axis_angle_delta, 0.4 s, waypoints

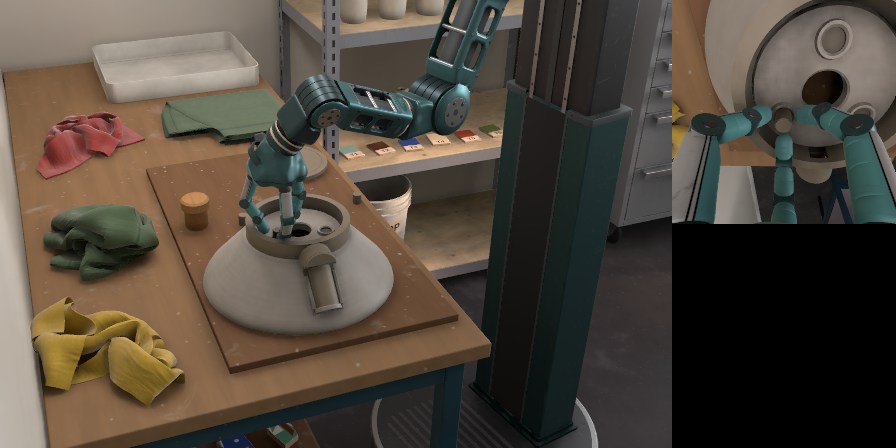R 525 3 947, 1 0 -100, -76 65 -1, 29, tips 0 -23 153, 19 11 152, -20 11 152. Base. Camera 1088 1117 1673, -45 -74 -50, -86 52 0

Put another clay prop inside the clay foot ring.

position: -0.6 -3.0 3.6; gripper: 2.9; thumb: 0.0 0.0 0.0; index: 0.1 0.0 0.0; middle: 0.0 0.1 0.1
base: 0.0 0.0 0.0
